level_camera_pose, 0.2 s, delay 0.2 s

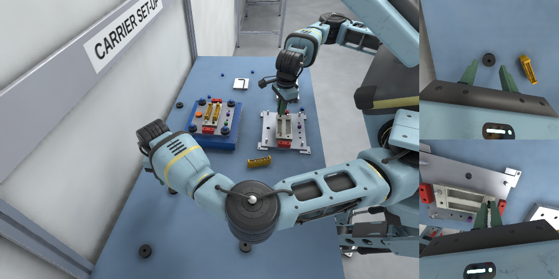R 230 609 735, 0 100 1, -25 -1 97, 9. L -178 620 431, 0 100 0, 98 0 -20, 48. Base. Camera 670, -6 71 70, 100 9 0
R558652434500600501475499597009 L455655358500600500598500480048 B500500500

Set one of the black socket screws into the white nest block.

R558655434500600501475499597000 L456655358500600500598500480048
